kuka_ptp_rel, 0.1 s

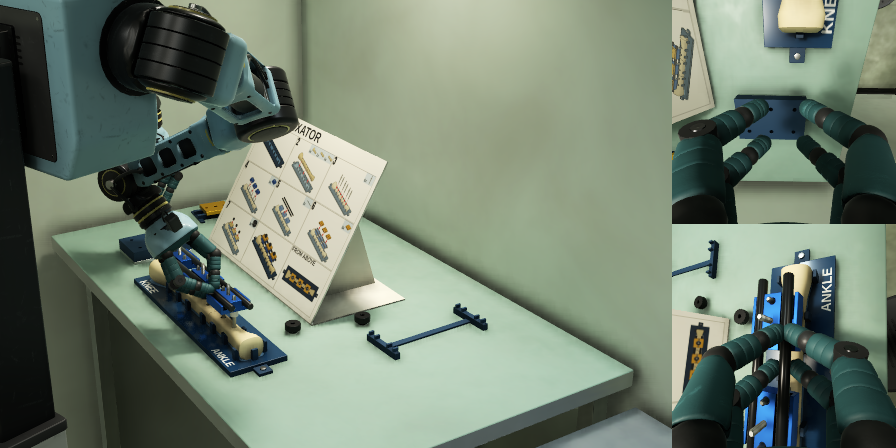R joints 65 -15 -123 79 -112 102 129, 288 -16 92, 19 -62 -76, -89 22 -40, 0, tips 18 -6 130, 19 6 130, -19 11 131, -19 -10 131. L joints 91 59 -123 106 -100 59 -147, 422 279 140, 0 -1 -100, -95 30 0, 24, tips 19 20 131, 19 -20 131, -19 -19 131, -19 20 131. Torso joints 908. Base. Camera -709 -1137 795, 71 60 -37, 65 -76 0

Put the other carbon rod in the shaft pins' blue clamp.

L: GRIP(24.6)
